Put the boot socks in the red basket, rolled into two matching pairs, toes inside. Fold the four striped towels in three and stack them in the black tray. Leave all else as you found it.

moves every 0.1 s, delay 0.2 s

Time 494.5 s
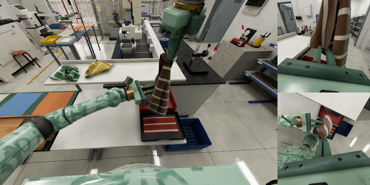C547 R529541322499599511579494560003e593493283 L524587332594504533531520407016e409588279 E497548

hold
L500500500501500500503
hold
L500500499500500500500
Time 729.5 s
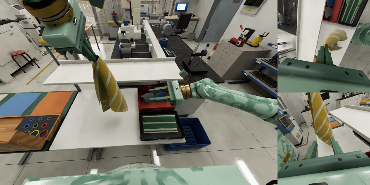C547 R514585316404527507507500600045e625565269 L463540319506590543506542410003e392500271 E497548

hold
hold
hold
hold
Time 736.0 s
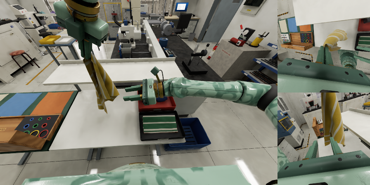C547 R486580314403525505506500600042e608559291 L455541324461590517589542481003e420481271 E497548

hold
hold
hold
hold
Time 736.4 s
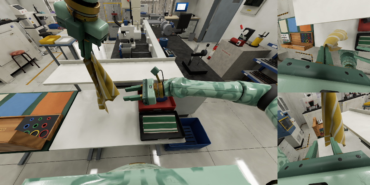C547 R486580314403525505506500600042e608559291 L455541324461590517589542481003e420481271 E497548

hold
hold
hold
hold
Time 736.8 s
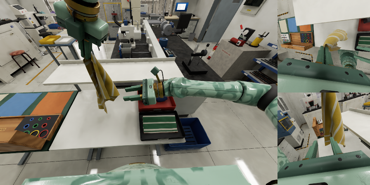C547 R486580314403525505506500600042e608559291 L455541324461590517589542481003e420481271 E497548

hold
hold
hold
hold
hold
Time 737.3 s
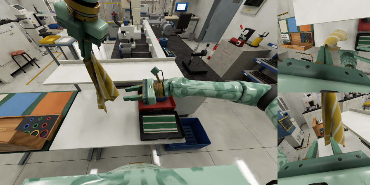C547 R486580314403525505506500600042e608559291 L455541324461590517589542481003e420481271 E497548

hold
hold
hold
hold
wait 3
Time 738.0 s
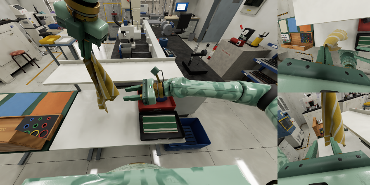C547 R486580314403525505506500600042e608559291 L455541324461590517589542481003e420481271 E497548

hold
hold
hold
hold
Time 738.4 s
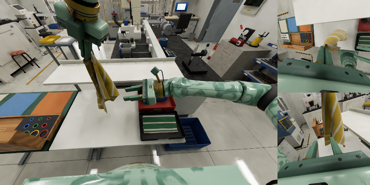C547 R486580314403525505506500600042e608559291 L455541324461590517589542481003e420481271 E497548

hold
hold
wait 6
R498500500500500501500
R495501500
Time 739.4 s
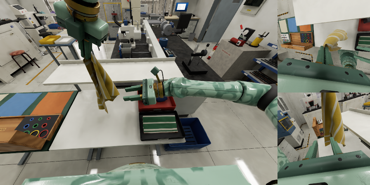C547 R486580314403525505506500600042e608559291 L455541324461590517589542481003e420481271 E497548

R491503500
R488504500500500501497
R486505500
R486505500500501501500
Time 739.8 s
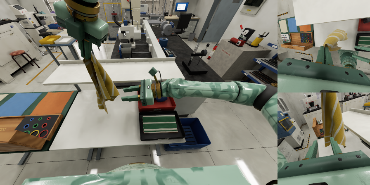C547 R483581314403524505505500600039e606560292 L455541324461590517589542481003e420481271 E497548

R485505500500501501500
R485505500500501502496
R486505501
R486505501500501501500
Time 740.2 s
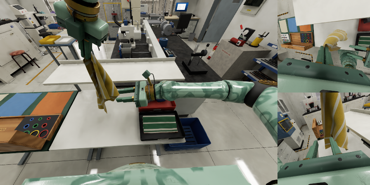C547 R476584315402521506506500600035e599560296 L455541324461590517589542481003e420481271 E497548

R487504500
R488504500500500501497
R489503501
R490503500500500500500
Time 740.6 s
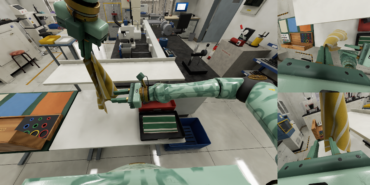C547 R470586315402520507507500600032e593558299 L455541324461590517589542481003e420481271 E497548

R490502501
R489501500500501500497
R490501500
R492501501
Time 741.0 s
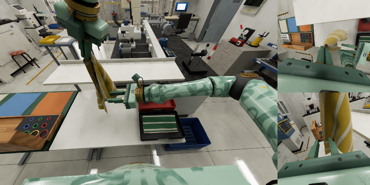C547 R466587315402520507507500600028e589557302 L455541324461590517589542481003e420481271 E497548

R494501500
R496500500
R498500500
hold
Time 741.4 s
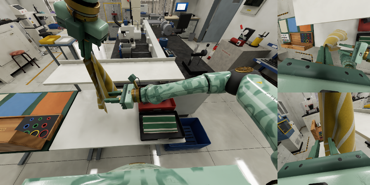C547 R463587315402519507508500600029e585553304 L455541324461590517589542481003e420481271 E497548

hold
hold
R500499499500500500484
hold
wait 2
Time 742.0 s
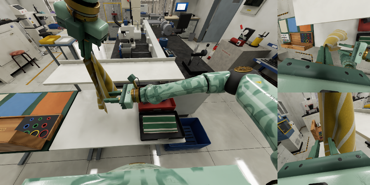C547 R463587316402519507508500600027e584553304 L455541324461590517589542481003e420481271 E497548

R500500500500499500488
hold
hold
hold
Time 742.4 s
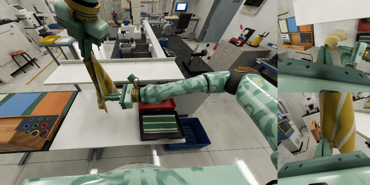C547 R463587316402520507507500600002e585555304 L455541324461590517589542481003e420481271 E497548

hold
hold
hold
hold
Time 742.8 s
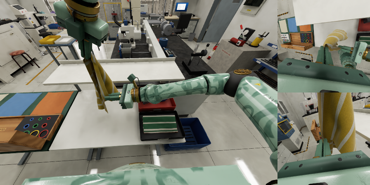C547 R463587316402519507507500600002e585555304 L455541324461590517589542481003e420481271 E497548

hold
hold
hold
hold
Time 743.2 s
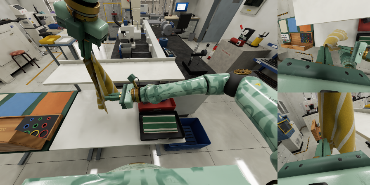C547 R463587316402519507507500600002e585555304 L455541324461590517589542481003e420481271 E497548

hold
R502499499 L501500499500501500500
R505498499 L502500499500503499500
R510497499501500499500 L504501498500505498500
R514496499 L505501498499507498500
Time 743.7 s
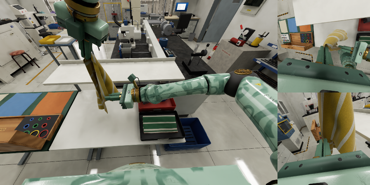C547 R464587316402520507507500600002e586555303 L455541324462591518588542479003e419481271 E497548

R516494499500500499500 L506502498499509498500e491506504
R517494499500500499500 L507502498499509498500e490507504
R517495498500500498500 L506502497499509498500
R517495498 L506502497500509498500
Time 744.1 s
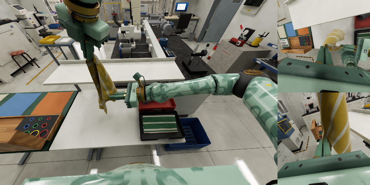C547 R470585316403521507507500600002e592554301 L458542323467592521586539468003e416483272 E497548

R517494499500500499500 L506502497500510497500
R517494499501500498500e517503490 L506503497499510498500
R517494499501500497500e514489494 L505503498499510498500
R516494499500500495500e513480496 L505504498499510497500
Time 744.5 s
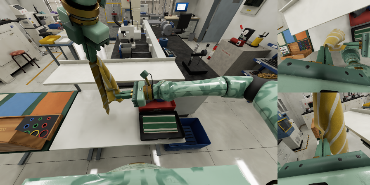C547 R478583315403524507507499600002e600555297 L460543322473593525582536456003e412486273 E497548

R516494499500500492500e509469498 L503506497499511497500
R516494499501499490500e506461499 L503506496499511497500
R517494500502500490500e506459497 L502507496499511497500
R517494500501500490500e505465495 L502507497499512497500
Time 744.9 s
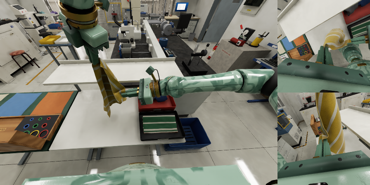C547 R484581315405532508507498600002e604547296 L462545321479594527576533444003e409488274 E497548

R516493500501500489500e505470495 L502507497499512497500
R516493499501500489500e503472493 L502508496499511497500
R515493500502500488500 L502508496499511497500
R513492500502499488500 L501508496499512498500
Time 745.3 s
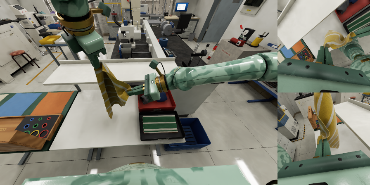C547 R492578315412547509507495600002e606529293 L463549320489595528566528430003e402495275 E497548

R511492500502500487500 L500509496499512497500
R510493500501500486500 L499509496499511497500
R509493501502500486500 L498509496499511497500
R510492501502500486500 L499509496499512497500
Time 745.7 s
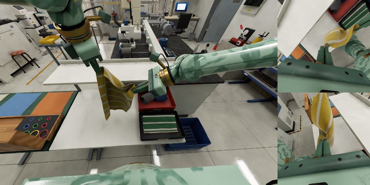C547 R497575315421560510506492599002e606520291 L463552319497596528555525421003e398499276 E497548

R511491500502500486500 L499509496499512497500
R510491500501500486500 L499509496499512497500
R509492500501500486500 L499510496499511497500
R509492500502500486500 L498510497499511498500
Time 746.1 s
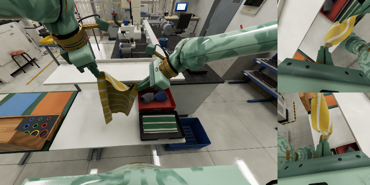C547 R501571316434574511504488599002e603510289 L462556317505596527542522412003e393506276 E497548

R509492501502500486500 L498510497499511498500
R508492501502500486500e483477494 L498510496499511497500
R508492500502500486500e482477494 L498510496499511497500
R507491500502500486500e482479494 L497510496500511497500
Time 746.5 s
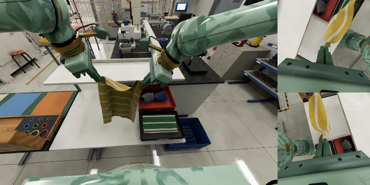C547 R505568316451586513501486599002e598501287 L462561316513596523527519406003e388512276 E497548

R507491500501500487500e482481494 L498509496500511497500
R507493500501500488500 L498509496499510498500
R506494500501500491500 L498507498499507499500
R504496500501500494500 L499504499499504499500
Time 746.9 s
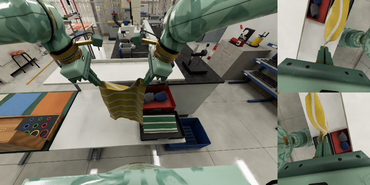C547 R508564316468594515499484599002e591492284 L461565315521596520512518402003e384519274 E497548

R502498500 L500501499500502499500
hold
hold
hold
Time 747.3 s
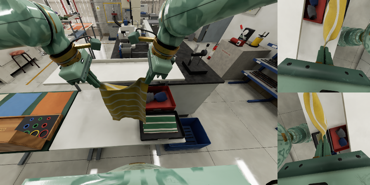C547 R509563316475596516498483599002e587489283 L460566314523596518507517402003e382522274 E497548

hold
hold
hold
hold
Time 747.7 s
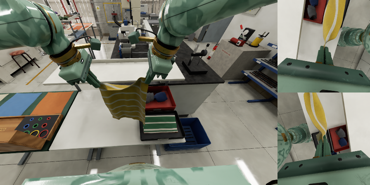C547 R509563316475596516498483599002e587489283 L460566314523596518507517402003e382522274 E497548

hold
hold
hold
hold
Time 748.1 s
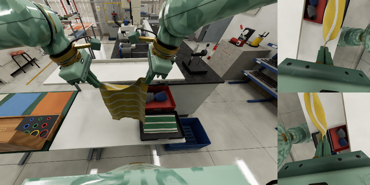C547 R509563316475596516498483599002e587489283 L460566314523596518507517402003e382522274 E497548

hold
hold
hold
hold
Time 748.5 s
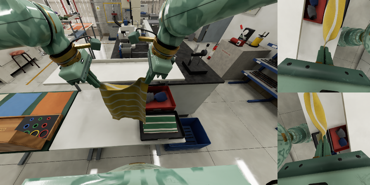C547 R509563316475596516498483599002e587489283 L460566314523596518507517402003e382522274 E497548

hold
hold
hold
hold
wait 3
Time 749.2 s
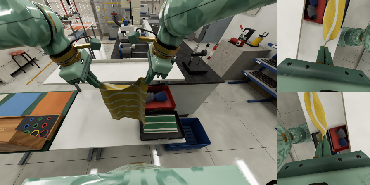C547 R509563316475596516498483599002e587489283 L460566314523596518507517402003e382522274 E497548

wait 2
R500500498500500499500 L500501498499500500500
R500501495499499499500 L499501495498500501500
R499501491498499498500 L497502491497501501500
R499502488496500498500 L497503488496501501500
R499502486495500497500 L496505486495500501500
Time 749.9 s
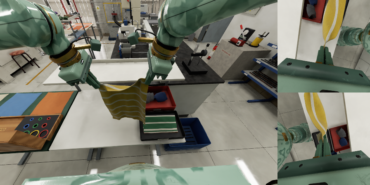C547 R509563315476596514497484599002e587489283 L460567313522596516507515401003e382522274 E497548

R499502486495499497500 L495505485495500502500
R499502486495499497500 L495505485495501502500
R498503485495500497500 L495504485495501501500
R498503485495500497500 L495504485495501501500
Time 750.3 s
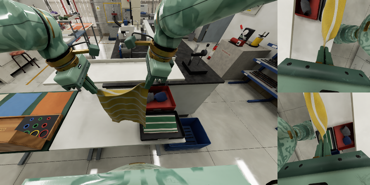C547 R509564310480598508496491600002e585488283 L458569307520597510506509401003e381522272 E497548

R498502485495499497500 L495505485494500502500
R499502485495499498500e498504505 L495505486494500502500
R500502487495499498500e499506506 L496504487495500501500
R500501491496500498500e498504504 L498502490497501501500
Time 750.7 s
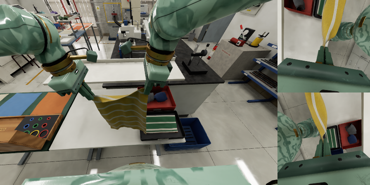C547 R508565304484599501495499600002e582487284 L456571301518598502505501400003e380522271 E497548

R499501494 L498501494498501501500
L499500497
L500500499
hold
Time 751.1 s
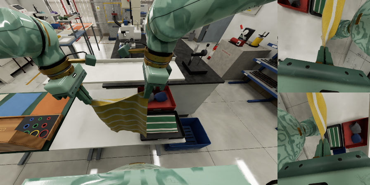C547 R508566300486599496495503600002e581488285 L455572298517598497504497400003e379522270 E497548

hold
hold
hold
hold
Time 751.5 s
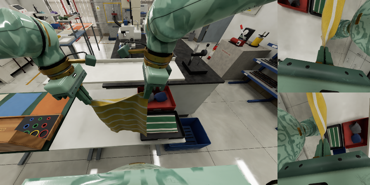C547 R507566300486599496495503600002e581489285 L455572298517598497504497400003e379522270 E497548

hold
hold
hold
hold
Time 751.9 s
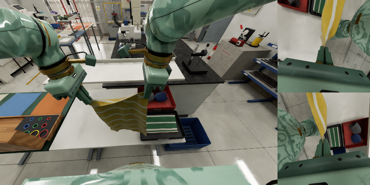C547 R508566300486599496495503600002e581489285 L455572298517598497504497400003e379522270 E497548

hold
hold
hold
R499501497499500500500 L498501497
